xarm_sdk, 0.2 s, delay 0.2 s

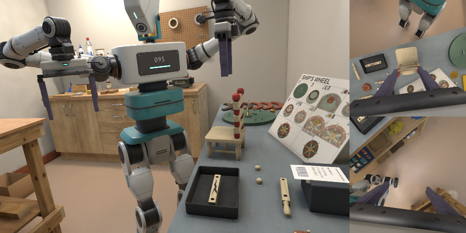R 285 -389 246, 0 0 -100, 0 -100 0, 128. L 433 133 318, 1 0 -100, -62 79 0, 70. Base. Camera 1090 -437 392, -86 44 -25, 48 87 -9
right.set_servo_cartesian([284.7, -389.1, 246.0, -180.0, 0.0, 0.0])
right.set_gripper_position(850)
left.set_servo_cartesian([432.5, 133.4, 318.4, -179.7, 0.6, -141.9])
left.set_gripper_position(463)
base.move(0.0, 0.0, 0.0)

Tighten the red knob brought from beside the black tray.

right.set_servo_cartesian([284.9, -389.2, 245.8, -180.0, 0.0, 0.0])
left.set_servo_cartesian([378.7, 148.3, 311.9, -180.2, 0.3, -141.8])
